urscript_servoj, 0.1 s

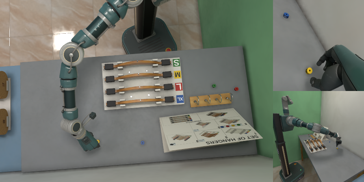R joints 66 74 -91 49 135 -41 -59, 521 -616 849, 2 -2 -100, 98 18 1, 20, tips 15 23 124, 15 72 125, 6 43 74, -10 40 66, -22 39 60. Torso joints 710. Base. Camera 540 -372 2119, -12 5 -99, 44 90 -1
servoj([1.1512, 1.2946, -1.5886, 0.8510, 2.3634, -0.7130, -1.0347])
rq_move(202)
set_thumb([0.015, 0.023, 0.124])
set_index([0.015, 0.072, 0.125])
set_middle([0.006, 0.043, 0.074])
set_ring([-0.010, 0.040, 0.066])
set_little([-0.022, 0.039, 0.060])
set_torso([0.710])
set_base([0.000, 0.000, 0.0000])

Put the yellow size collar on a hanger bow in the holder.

servoj([1.1206, 1.2732, -1.5803, 0.8209, 2.3883, -0.7014, -1.0326])
set_index([0.015, 0.071, 0.125])
set_little([-0.021, 0.039, 0.060])
